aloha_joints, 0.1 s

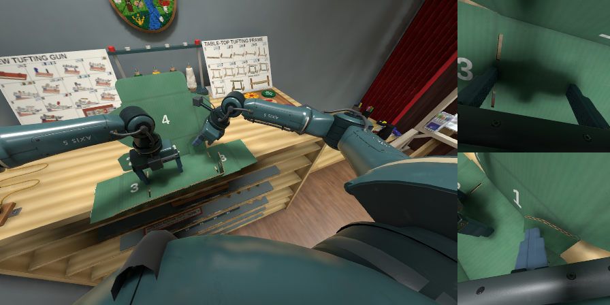R joints 67 43 -70 99 -98 56 -11, 534 -87 56, 30 57 -76, 87 -49 -2, 0. L joints 93 20 -103 90 -88 78 -107, 471 47 15, 1 0 -100, 5 -100 0, 100. Torso joints 349. Base. Camera 102 -32 429, 65 -28 -71, -39 -92 0
[1.620, 0.344, -1.798, 1.570, -1.536, 1.358, -1.872, 0.91, 1.176, 0.757, -1.228, 1.723, -1.702, 0.986, -0.187, 0.00, 0.349, 0.000, 0.000, 0.000]

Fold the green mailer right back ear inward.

[1.603, 0.341, -1.807, 1.566, -1.540, 1.346, -1.878, 0.91, 1.170, 0.809, -1.203, 1.736, -1.607, 1.013, -0.303, 0.00, 0.348, 0.000, 0.000, 0.000]
